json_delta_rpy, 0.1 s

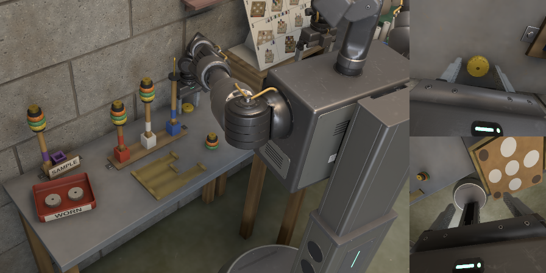R 358 -199 1046, 0 0 -100, 0 -100 0, 110. L 654 92 735, 0 0 -100, -16 99 0, 70. Base. Camera -554 767 1850, 62 -39 -68, -49 -87 6

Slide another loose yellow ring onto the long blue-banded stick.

{"left": {"position": {"x": -0.1, "y": 0.1, "z": -0.5}, "grip": 0.38}}
